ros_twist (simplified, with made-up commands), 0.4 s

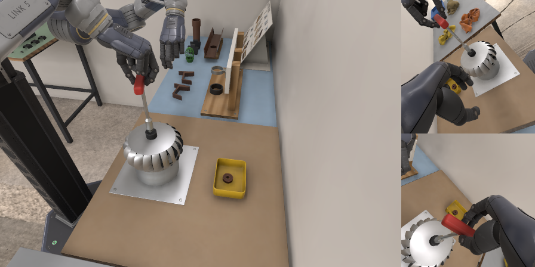R 398 120 356, 2 -2 -100, 85 52 1, 16, tips 15 29 124, 24 61 125, 6 61 125, -10 43 56, -22 41 51. L 334 346 288, 0 0 -100, -34 94 0, 42, tips 15 -19 124, 24 -75 125, 6 -75 125, -10 -40 66, -21 -39 60. Base. Camera 768 -279 665, -33 65 -69, 89 45 0

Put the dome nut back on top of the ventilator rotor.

right_twist: {linear: {x: -0.002, y: 0.001, z: -0.015}, angular: {x: 0.00, y: 0.00, z: 0.00}}
right_gripper: {position: 0.001}
right_thumb: {thumb_x: 0.000, thumb_y: -0.007, thumb_z: 0.004}
right_index: {index_x: 0.000, index_y: 0.004, index_z: 0.002}
right_middle: {middle_x: 0.001, middle_y: 0.003, middle_z: 0.001}
right_ring: {ring_x: 0.000, ring_y: 0.000, ring_z: 0.000}
right_little: {little_x: 0.000, little_y: 0.000, little_z: 0.000}
left_twist: {linear: {x: 0.000, y: 0.000, z: 0.000}, angular: {x: 0.00, y: 0.00, z: 0.00}}
left_gripper: {position: 0.042}
left_thumb: {thumb_x: 0.000, thumb_y: 0.000, thumb_z: 0.000}
left_index: {index_x: 0.000, index_y: 0.000, index_z: 0.000}
left_middle: {middle_x: 0.000, middle_y: 0.000, middle_z: 0.000}
left_ring: {ring_x: 0.000, ring_y: 0.000, ring_z: 0.000}
left_little: {little_x: 0.000, little_y: 0.000, little_z: 0.000}
cmd_vel: {linear: {x: 0.000, y: 0.000}, angular: {z: 0.000}}
